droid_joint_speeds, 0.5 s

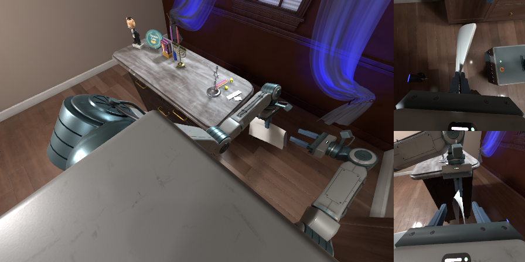R joints 26 5 79 68 -88 -72, 658 -95 890, 16 89 -42, 98 -17 0, 61. L joints 39 -11 62 16 -102 -90, 680 34 816, -7 -42 -91, -98 18 0, 2. Torso joints 761. Camera 105 45 1455, 37 35 -86, 68 -73 0

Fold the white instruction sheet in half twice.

[0.00, 0.00, 0.00, 0.00, 0.00, 0.00, 0.44, 0.00, 0.00, 0.00, 0.00, 0.00, 0.00, 1.00, 0.086]
